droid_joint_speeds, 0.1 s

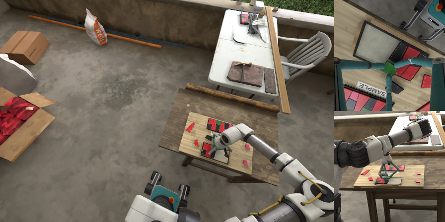R joints 112 49 -123 103 -87 65 141, 523 -202 8, 0 0 -100, -1 100 0, 29, tips 0 -19 166, 19 10 168, -20 10 167. Torso joints 222. Base. Camera 184 17 1024, 43 18 -89, 39 -92 -1

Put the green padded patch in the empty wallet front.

[-0.02, -0.01, -0.01, 0.01, -0.02, -0.02, 0.04, 0.92, 0.000, 0.000, 0.000, 0.000, 0.000, 0.000, 0.000, 0.000, 0.000, 0.000, 0.000, 0.000, 0.00]
